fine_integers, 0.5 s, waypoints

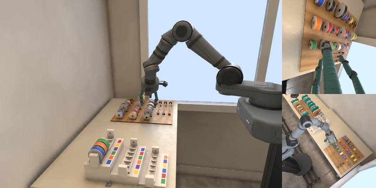R 610 -277 108, 12 -50 -86, 83 -43 37, 79. Base. Camera 433 858 556, 19 -93 -32, -98 -19 -3
60981,-27677,10810,22841,12704,-1914,7893,0,0,0

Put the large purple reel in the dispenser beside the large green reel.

61847,-30779,5441,22915,12641,-2036,7894,0,-20,0
